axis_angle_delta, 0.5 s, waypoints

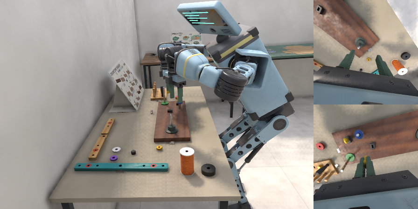R 456 47 165, -2 0 -100, 0 100 0, 6. L 414 333 212, 0 1 -100, -51 86 1, 62. Base. Camera 420 1377 617, 8 -92 -38, -100 -5 -7

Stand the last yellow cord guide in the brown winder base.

right position: -0.3 3.4 -8.0; rotation: 0.59 -0.62 -0.52 0.2; gripper: 0.0
left position: 0.0 0.0 0.0
base: 0.0 0.0 0.0
